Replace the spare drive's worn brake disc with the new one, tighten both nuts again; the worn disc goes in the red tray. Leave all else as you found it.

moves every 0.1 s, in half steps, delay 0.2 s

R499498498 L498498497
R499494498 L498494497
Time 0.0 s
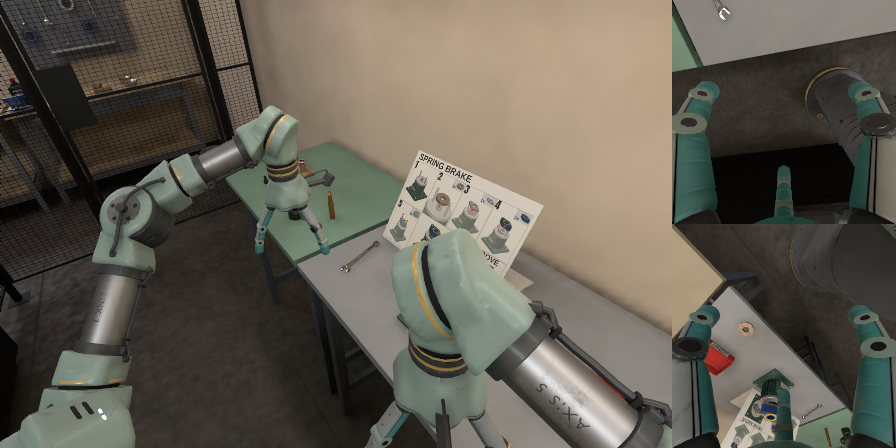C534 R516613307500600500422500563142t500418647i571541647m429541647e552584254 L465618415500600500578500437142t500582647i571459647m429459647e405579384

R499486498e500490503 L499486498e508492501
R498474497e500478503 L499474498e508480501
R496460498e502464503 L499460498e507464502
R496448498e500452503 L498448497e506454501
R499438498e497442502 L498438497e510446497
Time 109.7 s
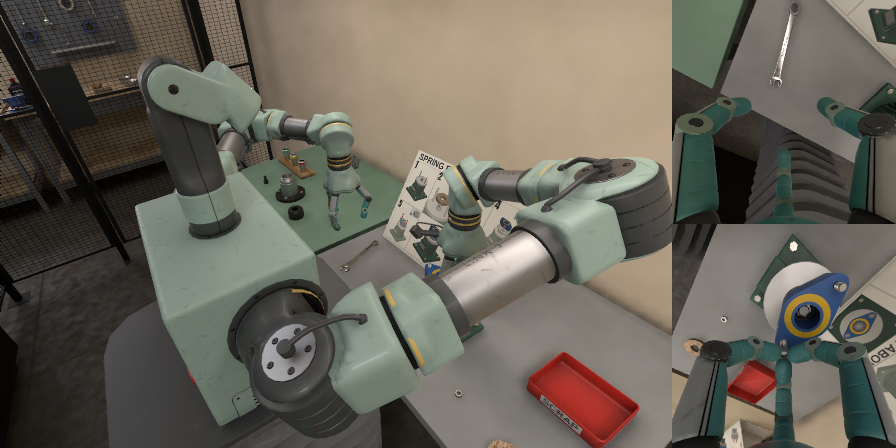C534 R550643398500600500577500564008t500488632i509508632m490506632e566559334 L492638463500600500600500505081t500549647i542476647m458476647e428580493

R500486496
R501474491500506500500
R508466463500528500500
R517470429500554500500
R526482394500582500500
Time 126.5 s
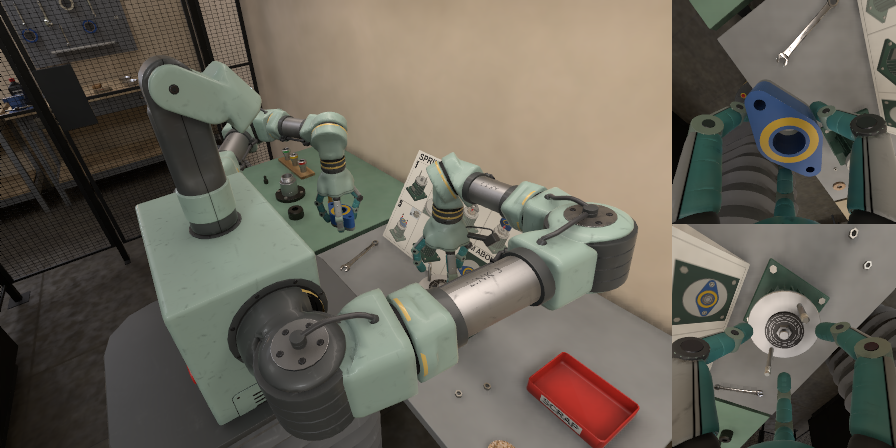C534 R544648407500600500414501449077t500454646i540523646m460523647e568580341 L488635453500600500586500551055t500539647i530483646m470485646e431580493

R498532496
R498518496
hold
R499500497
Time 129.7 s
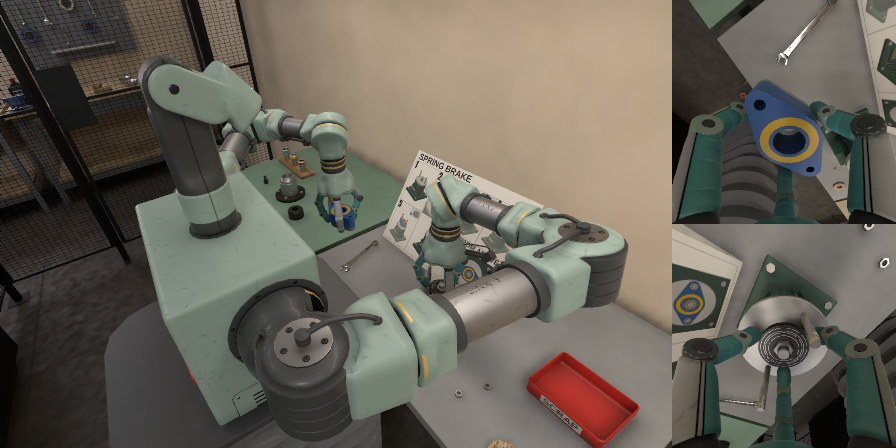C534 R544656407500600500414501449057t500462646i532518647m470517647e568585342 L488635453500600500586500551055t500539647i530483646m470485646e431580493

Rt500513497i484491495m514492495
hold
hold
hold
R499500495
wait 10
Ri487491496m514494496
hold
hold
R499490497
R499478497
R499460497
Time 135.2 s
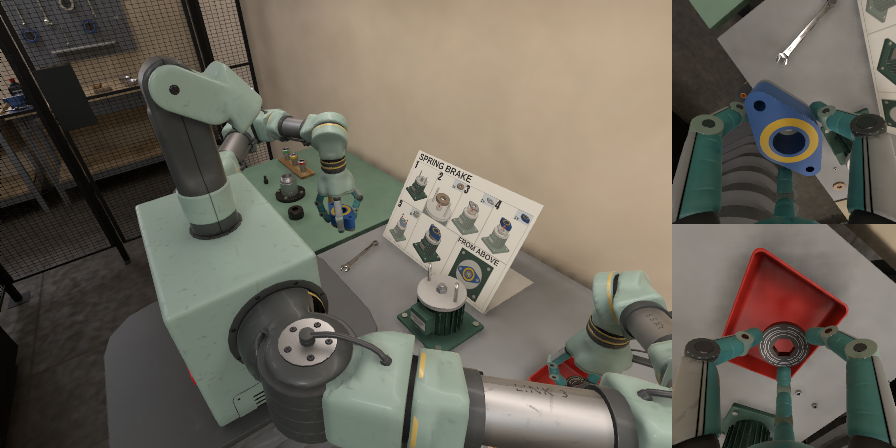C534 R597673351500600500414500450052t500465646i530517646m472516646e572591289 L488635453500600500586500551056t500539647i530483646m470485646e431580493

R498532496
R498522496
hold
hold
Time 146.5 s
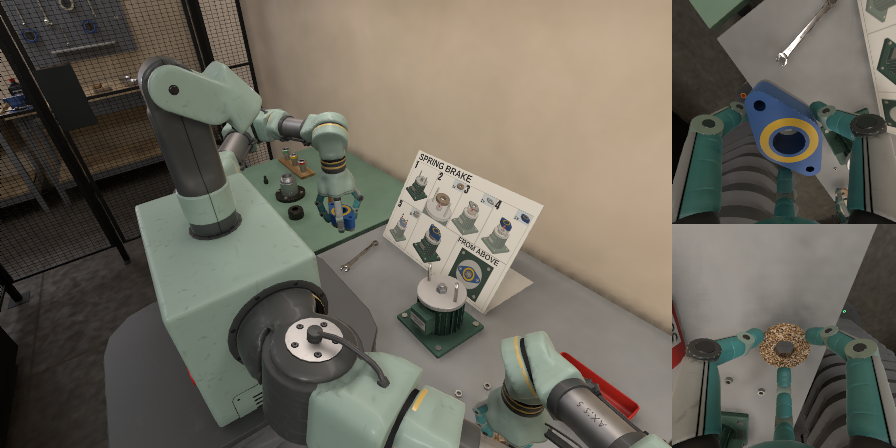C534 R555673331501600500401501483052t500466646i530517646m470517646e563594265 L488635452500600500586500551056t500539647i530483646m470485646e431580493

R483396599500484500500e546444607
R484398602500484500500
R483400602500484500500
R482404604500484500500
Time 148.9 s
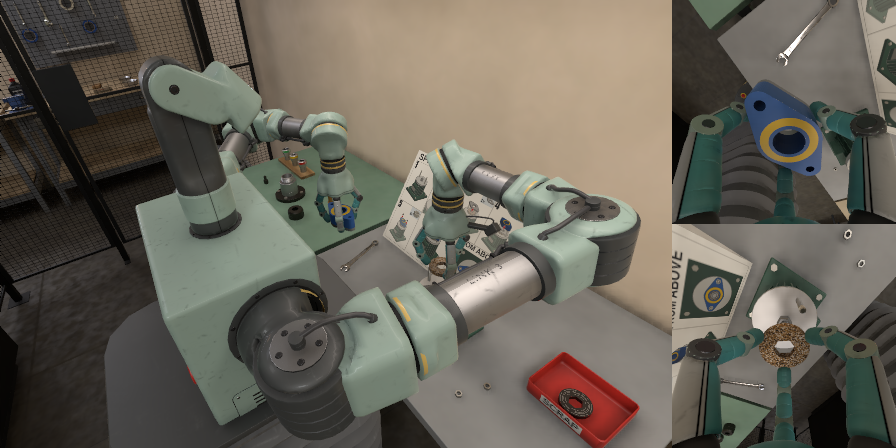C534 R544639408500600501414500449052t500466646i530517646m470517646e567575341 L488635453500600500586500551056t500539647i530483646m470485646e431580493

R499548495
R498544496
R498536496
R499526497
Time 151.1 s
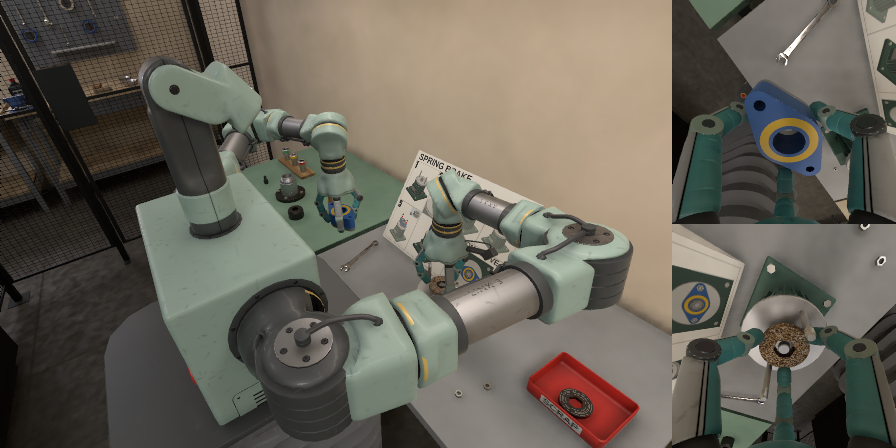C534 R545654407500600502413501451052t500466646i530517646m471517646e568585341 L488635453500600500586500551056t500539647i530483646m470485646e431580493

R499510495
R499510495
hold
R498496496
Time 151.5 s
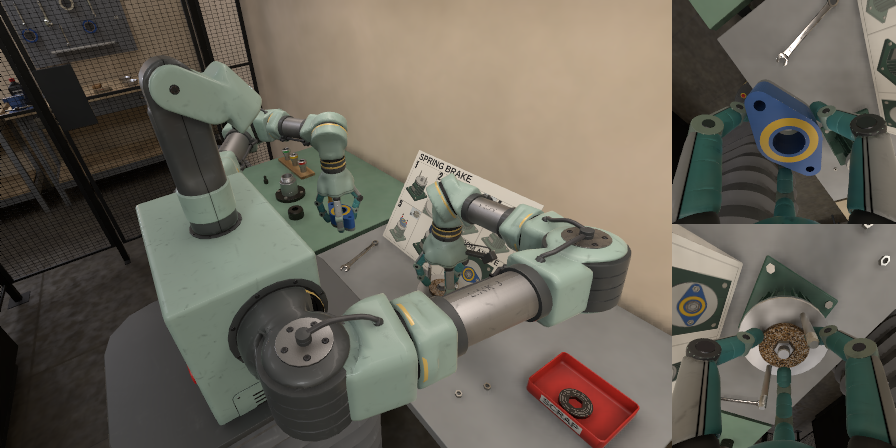C534 R545656407500600502413501451052t500466646i530516646m471517646e568586340 L488635453500600500586500551056t500539647i530483646m470485646e431580493

hold
hold
R500498496
hold
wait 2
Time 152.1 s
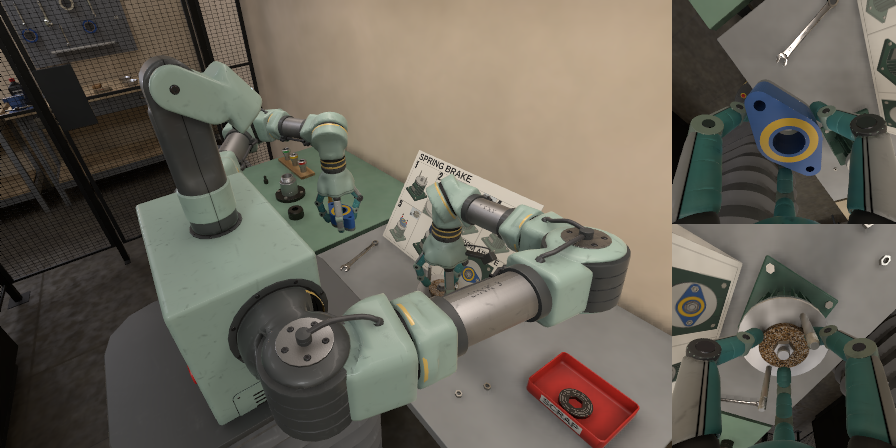C534 R545656407500600502413501451052t500466646i530516646m471517646e568586341 L488635453500600500586500551056t500539647i530483646m470485646e431580493

Ri486493496m512492496
hold
hold
R498496496t500510497i488493497m511493496
Rt500505499i495497499m505497499
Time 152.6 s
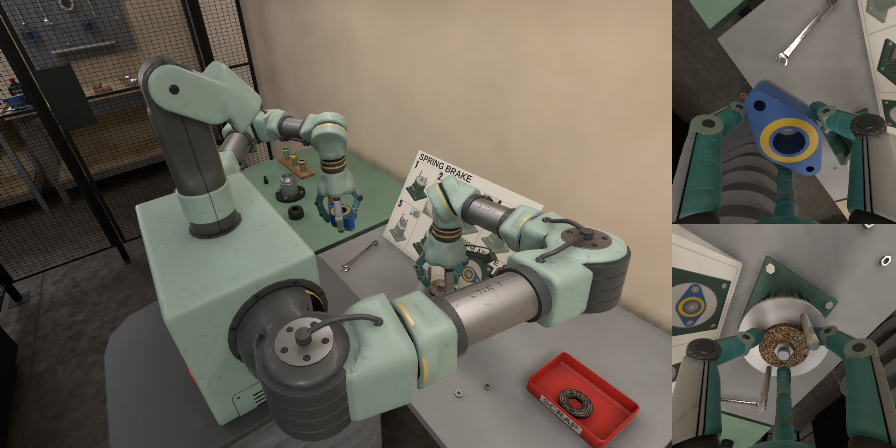C534 R545656407500600502413501451052t500466646i530517646m470517646e568586340 L488635453500600500586500551056t500539647i530483646m470485646e431580493

Rt500499500i501500500m500501500
Rt500498500i502501500m499501500
Rt500497500i503501500m498501500
Rt500497500i503502500m497502500
hold
Rt500498500
hold
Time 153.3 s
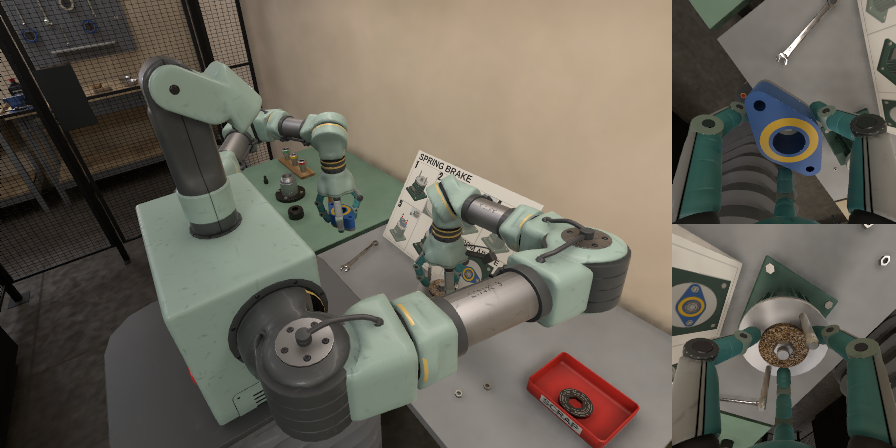C534 R544655407500600502413501451060t500462647i533519647m467519646e568586341 L488635453500600500586500551056t500539647i530483646m470485646e431580493

R499492497t500492500i506504500m494504500
R499486497t500493500
R499470497
R500454496
R500434496
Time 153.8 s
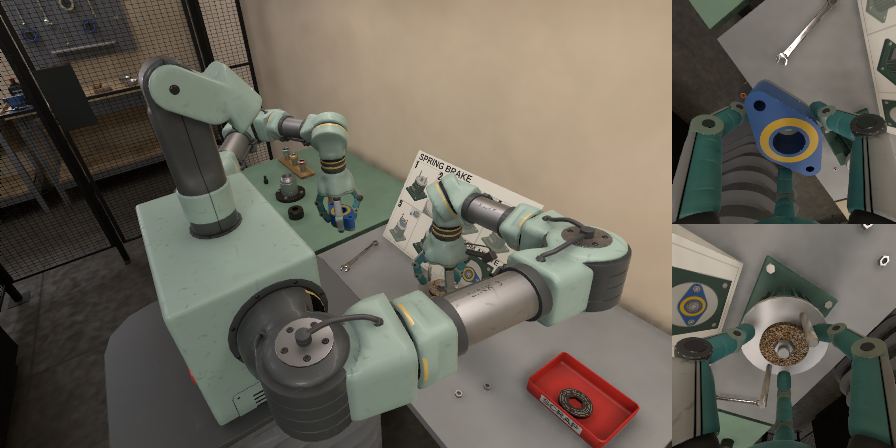C534 R544654407500600502413501451074t500455647i539522647m461522646e568585341 L488635453500600500586500551056t500539647i530483646m470485646e431580493

R499416495497502501500
R500402488
R505392475t500502500i498499500m501499500
R516412442t500503500i496498500m503498500 L505492491
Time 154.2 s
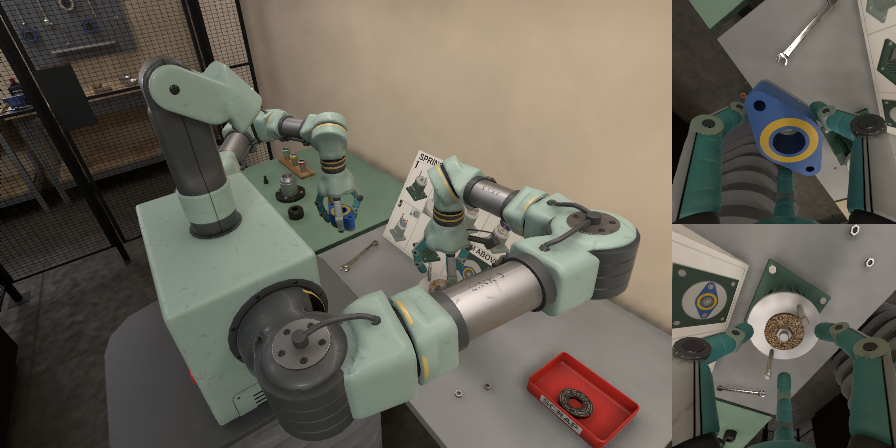C534 R545642407500600501412500452075t500454647i540523647m461523646e568577340 L488635453500600500586500551056t500539647i530483646m470485646e431580493

R527448404t500501500i499500500m501500500 L515492483
R536486373t500502500i498499500m502499500 L534492467
R542506360t500506499i493496499m507496499 L553492450
R543514358t500505500i496497500m504497500 L568494436
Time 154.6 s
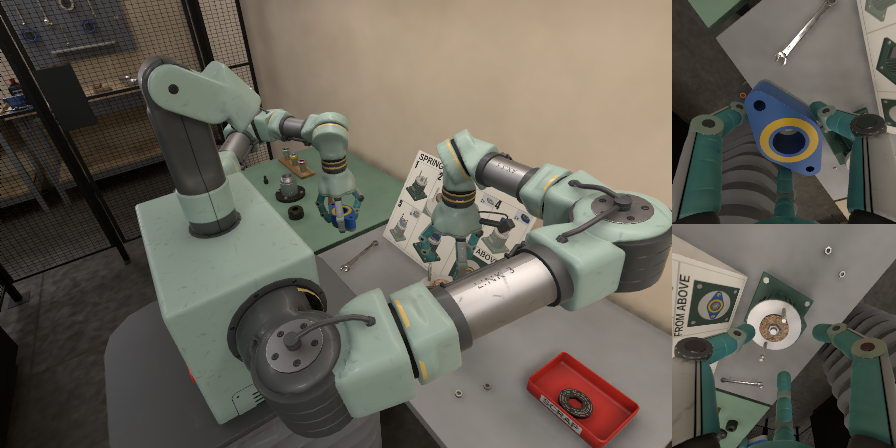C534 R547631398500600500412500452071t500456647i538522647m462522646e569570333 L490635452500600500586500551056t500539647i530483646m470485646e433580493

R542516360t500505500i496497500m504498500 L577494429
R541516361t500504501i497498501m503498501 L581494427503502499500
R539514360t500503500i495497499m504498500 L581492427
R539514360t500501500i499500500m500500501 L581492427
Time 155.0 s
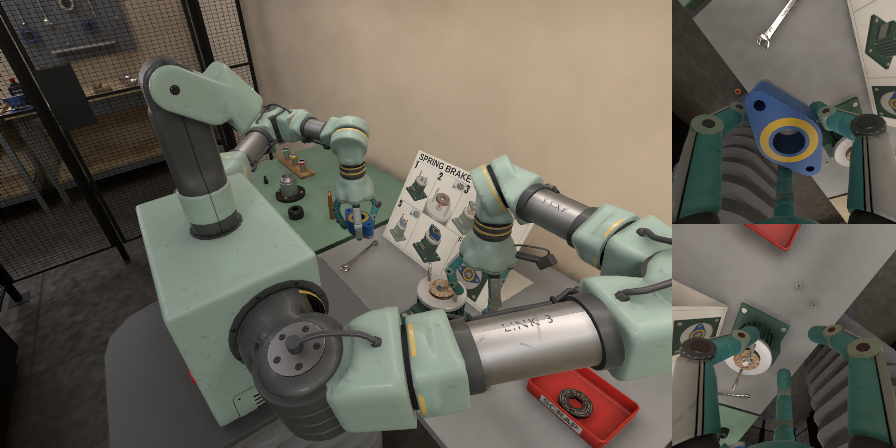C534 R556634371500600501412500452059t500462647i533519647m467519646e573571303 L503635441500600500586500551056t500539647i530483646m470485646e453581490

R539514360t500502500i498499500m501499500 L581494427
R538514366t500505499i495497499m505497499 L581494427
R535512374t500505500i496498500m505497500 L581494427
R528510398t500504500i497498500 L581494427
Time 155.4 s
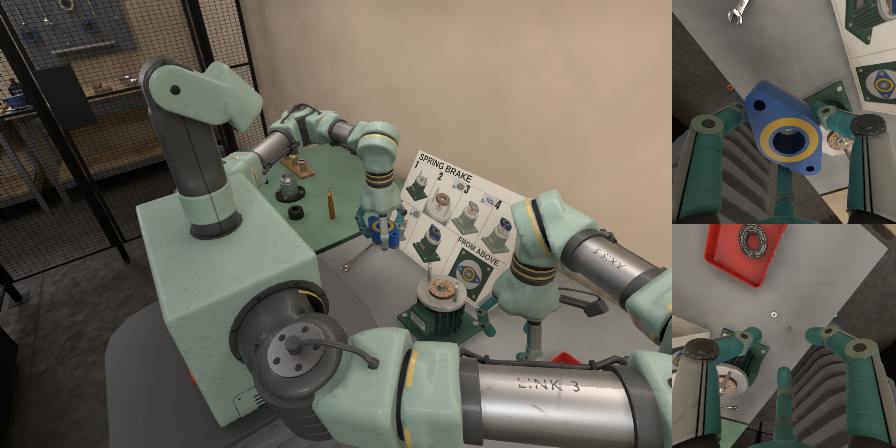C534 R563637348500600501412500452053t500465647i529517647m469518646e568574278 L517635429500600501587500550056t500539647i530483646m470485646e472581482

R519506425t500502500i498499500m502499500 L580494429
R510502459i500500501 L580494429
Rt500503499i496498499m504498499 L580494431503502499500
R498498496t500501500i500500501m501500500 L573498436
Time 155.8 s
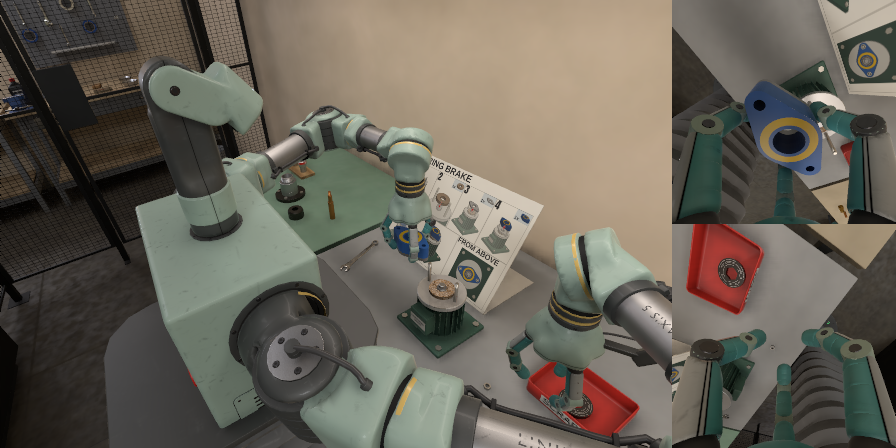C534 R567638334500600501412500452045t500469646i526515646m473515646e562576263 L531635416500600501587500550055t500539647i530483646m471485646e488580471

Ri501500500 L562506446
Rt500499501i501501501m499501501 L540514464
R496496500i501500500 L519518479
L504514493
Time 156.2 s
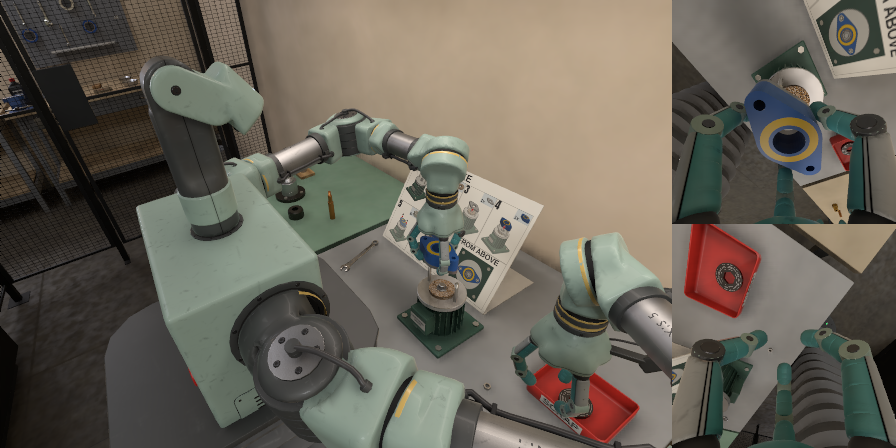C534 R568639333500600500412500452043t500470646i526515647m475515646e562576263 L542636408499600503587499549055t500539647i530483646m471485646e497580462

L496506500
hold
hold
hold
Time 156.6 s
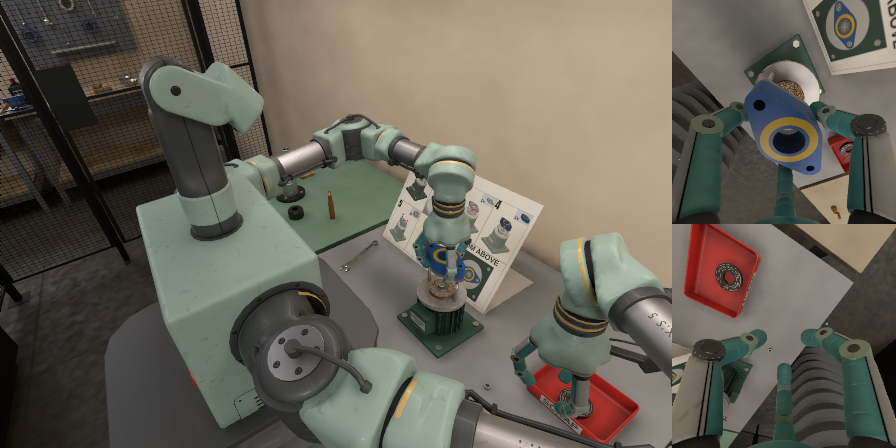C534 R568639333500600500412500452044t500470647i526515647m474516647e562575263 L544640406499600502587499549055t500539647i530483646m471485646e500582459

hold
hold
R496496502
R495496504 L495492504
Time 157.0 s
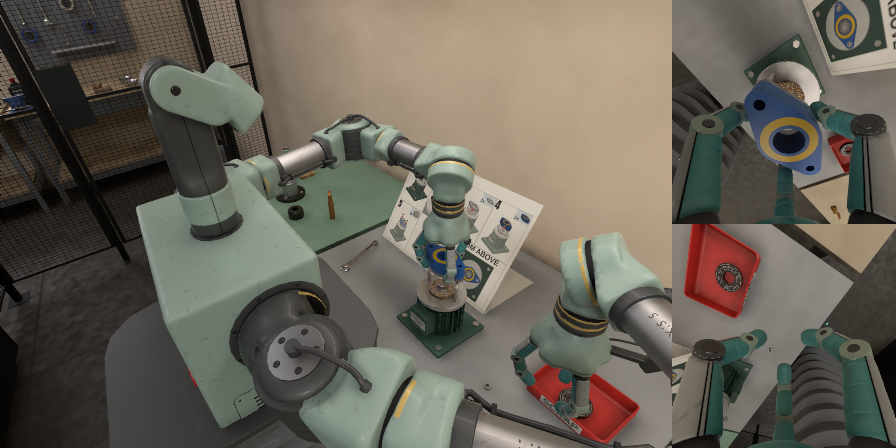C534 R568639333500600500412500452044t500470647i526515647m474516647e562576263 L544640406500600502587499549055t500539647i530483646m471485646e500582459

R494496506
hold
R495498501
hold
hold
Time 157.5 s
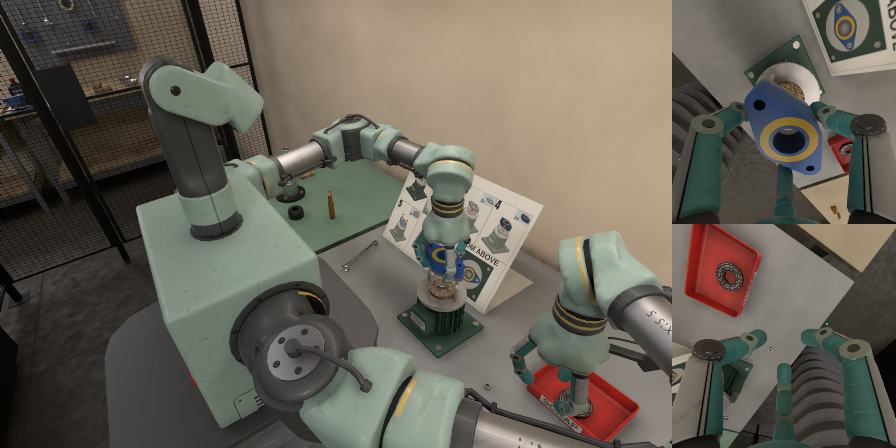C534 R567638334500600500412500452044t500470647i526515647m474516647e562575263 L543640406500600502587499549055t500539647i530483646m471485646e499582460

L496494500
L496498500498502499500
L496502500
L496506500
L496506500498502499500
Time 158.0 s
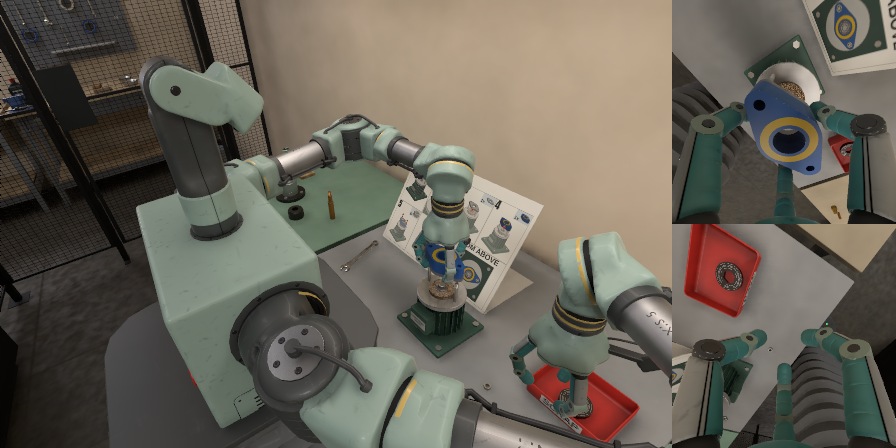C534 R567639334500600500412500452044t500470647i526515647m474516647e562576263 L543640406500600502587499549055t500539647i530483646m471485646e499582460

hold
hold
hold
hold
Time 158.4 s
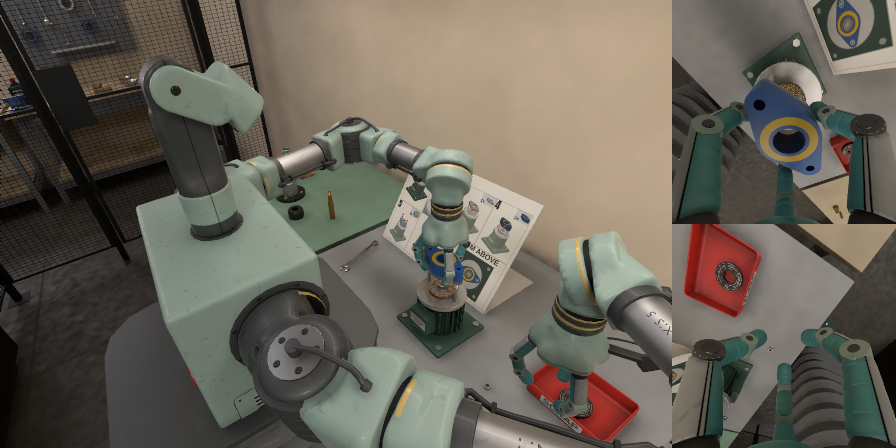C534 R567639334500600500412500452044t500470647i526515647m474516647e562576263 L543642406500600501588500548055t500539647i530483646m471485646e499584460

L497496501
L497498501
L497502501
L496504500
L496506500
L496506500
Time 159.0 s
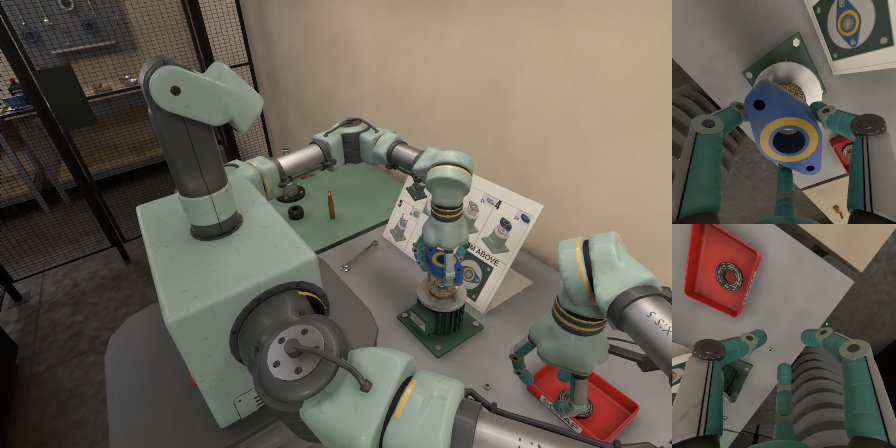C534 R567639334500600500412500452044t500470647i526515647m474516647e562576263 L543643406500600501588500548055t500539647i530483646m471485646e499585460

L496506500
L496506500
L496508500
L496508500
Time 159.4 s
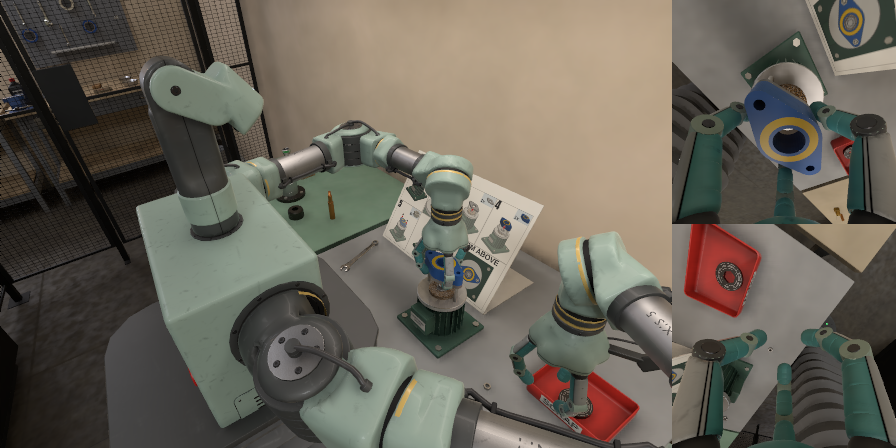C534 R567639334500600500412500452044t500470647i526515647m474516647e562576263 L543645406500600501588500548055t500539647i530483646m471485646e499586460

L497508501
L497506501
L497506501
L496506500
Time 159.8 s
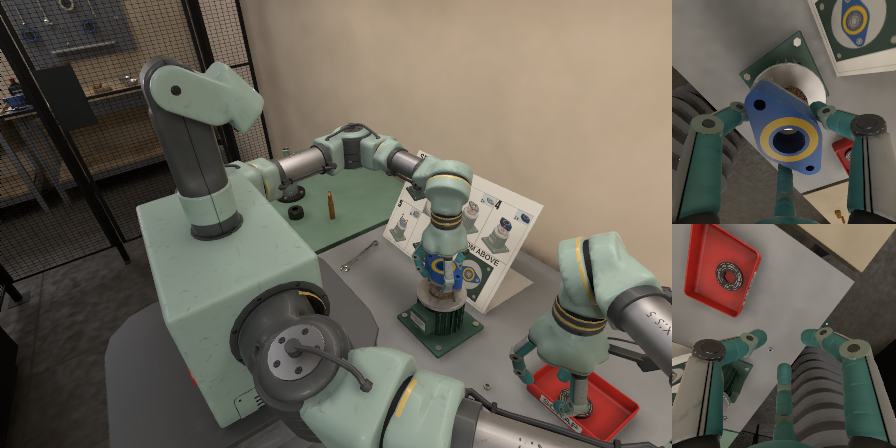C534 R567639334500600500412500452044t500470647i526515647m474516647e562576263 L543647406500600501588500548055t500539647i530483646m471485646e499588460

L496506500
L496506500
L496508500
L496508500
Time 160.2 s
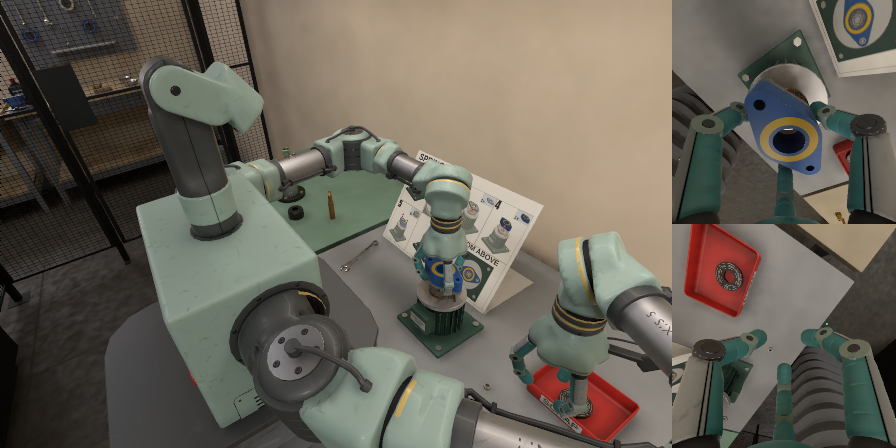C534 R567639334500600500412500452044t500470647i526515647m474516647e562576263 L543650406500600501588499548055t500539647i530483646m471485646e499589460

L496508500
L497506501
L497506501
L497506501
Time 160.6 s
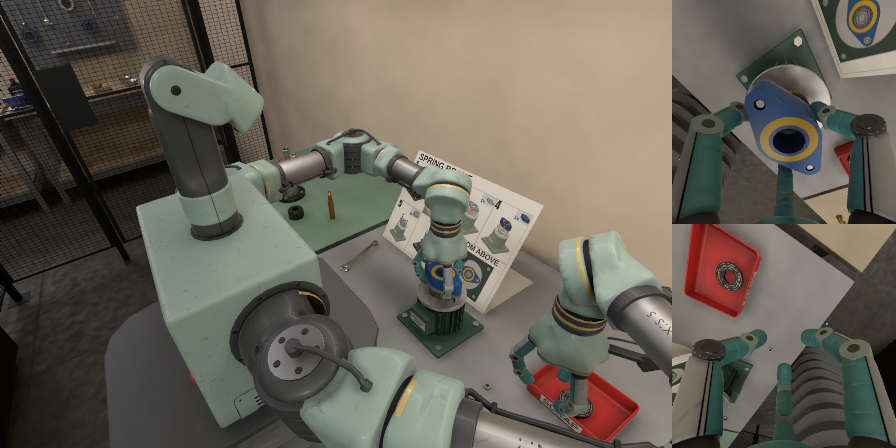C534 R567639334500600500412500452044t500470647i526515647m474516647e562576263 L543652406500600501588500548055t500539647i530483646m471485646e499591460

L496506500
L496504500
L496502500
hold
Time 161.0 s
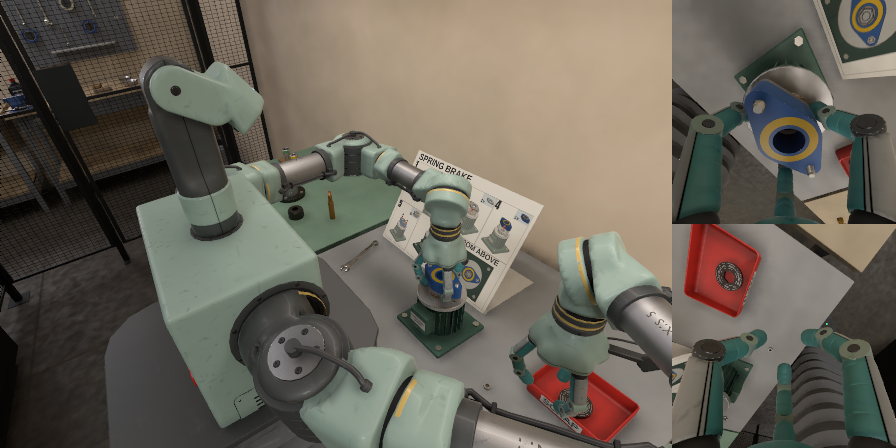C534 R567639334500600500412500452044t500470647i526515647m474516647e562576263 L543655406500600501588500548055t500539647i530483646m471485646e499593460

hold
L497492501
hold
hold
hold
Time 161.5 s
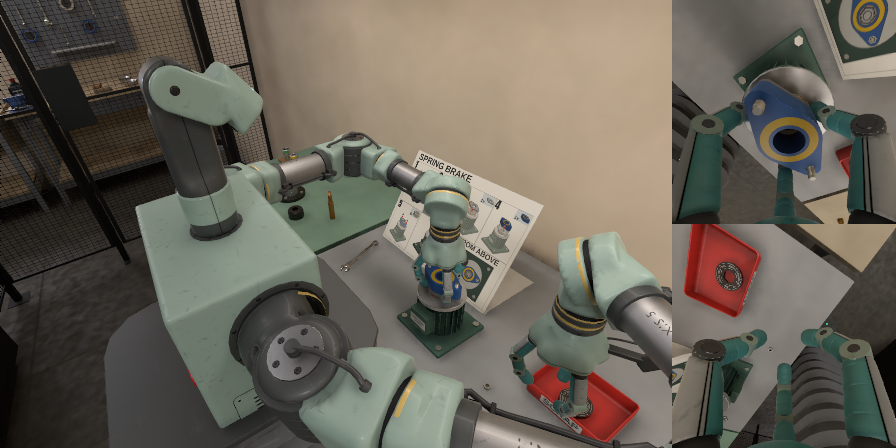C534 R567639334500600500412500452044t500470647i526515647m474516647e562576263 L543655406500600501588499548055t500539647i530483646m471485646e499593460

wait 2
Rt500499500i501501500m499500500
Rt500490503i509505503m491505503
Rt500476504i523514504m477513504
Rt500457501i537522501m463521501
Rt500459497i536521497m463521497
